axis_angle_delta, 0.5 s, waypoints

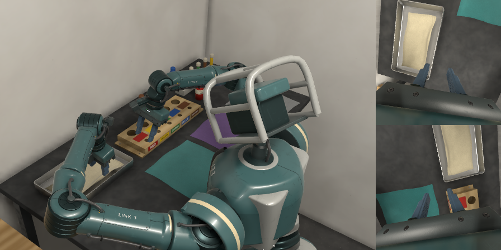R 476 -93 159, 18 20 -96, 98 -3 17, 43. L 486 121 160, 17 -21 -96, -98 2 -18, 43. Base. Camera -256 798 1031, 43 -69 -58, -83 -55 4

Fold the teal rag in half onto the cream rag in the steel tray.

right position: -11.7 -15.5 -3.2; rotation: 0.06 0.95 -0.31 9.1
left position: -10.6 -15.7 -3.3; rotation: 0.00 0.94 -0.34 8.7
base: 0.0 0.0 0.0
